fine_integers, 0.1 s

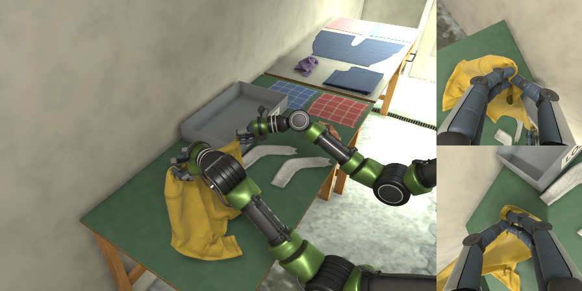R 843 -177 245, 71 0 -71, -51 -70 -50, 0, tips 0 -8 145, 12 4 146, -12 2 147. L 848 154 345, 70 -1 -71, 57 -58 58, 0, tips 0 11 144, 12 0 146, -12 -1 145. Base. Camera 315 660 1004, 47 -62 -62, -82 -58 -4
84289,-17712,24516,-24525,10300,-10200,0,0,-772,14499,1152,430,14612,-1152,249,14677,84754,15381,34463,23253,11938,9523,0,0,1072,14415,1151,40,14581,-1152,-131,14522,0,0,0

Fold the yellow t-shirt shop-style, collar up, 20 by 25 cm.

86800,-17708,22366,-24503,10304,-10230,4,0,2164,12611,1152,-1806,13385,-1151,-2144,13255,87271,15390,32358,23227,11933,9562,0,0,-1610,12819,1151,2215,13238,-1151,1833,13356,15,-8,1
